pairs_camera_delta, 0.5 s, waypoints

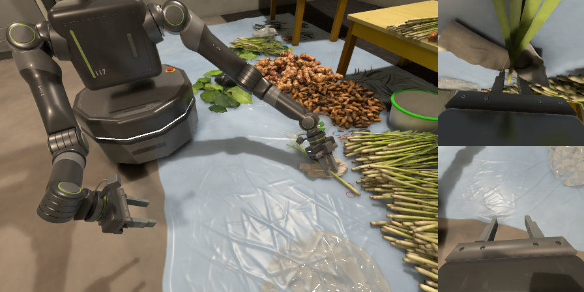R -197 184 606, 62 32 71, 47 57 -67, 60. L 433 94 849, 42 91 2, 85 -41 32, 26. Camera 708, -9 -72 -68

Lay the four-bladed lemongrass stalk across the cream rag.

R: rotation rx=+0.0 ry=+0.1 rz=+0.0 | L: position x=-9 y=-35 z=-17 rotation rx=-0.1 ry=+0.1 rz=-0.1
